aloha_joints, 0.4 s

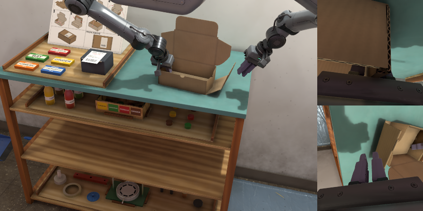R joints 40 52 -72 88 -50 0 87, 419 -214 112, 2 51 -86, -41 79 46, 13. L joints 28 34 -87 89 7 -54 82, 429 136 28, 55 0 -83, -1 100 0, 22. Torso joints 715. Base. Camera -1023 -435 860, 77 32 -55, 40 -92 2
[0.486, 0.596, -1.521, 1.550, 0.128, -0.947, 1.435, 0.24, 0.694, 0.908, -1.263, 1.542, -0.870, 0.006, 1.527, 0.14, 0.715, 0.000, 0.000, 0.000]

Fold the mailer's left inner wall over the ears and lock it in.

[0.493, 0.587, -1.548, 1.524, 0.170, -0.931, 1.423, 0.24, 0.612, 0.811, -1.206, 1.320, -0.849, 0.203, 1.765, 0.56, 0.714, 0.000, 0.000, 0.000]
